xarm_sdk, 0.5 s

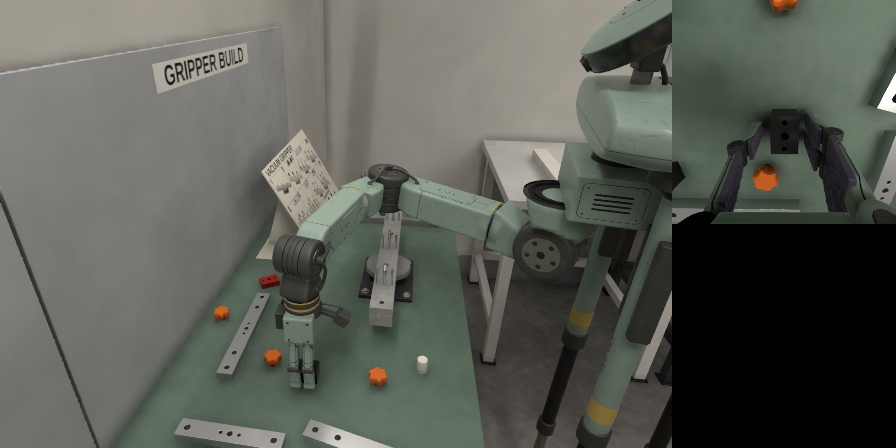R 631 264 26, 0 0 -100, -22 98 0, 52. Base. Camera 355 824 644, 31 -84 -45, -94 -35 -1
arm.set_servo_cartesian([630.7, 263.6, 25.6, -180.0, 0.0, -167.6])
arm.set_gripper_position(370)
base.move(0.0, 0.0, 0.0)

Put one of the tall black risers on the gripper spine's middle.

arm.set_servo_cartesian([630.8, 263.8, 24.7, -180.1, 0.0, -167.6])
arm.set_gripper_position(143)
base.move(-0.2, -0.1, 0.0)
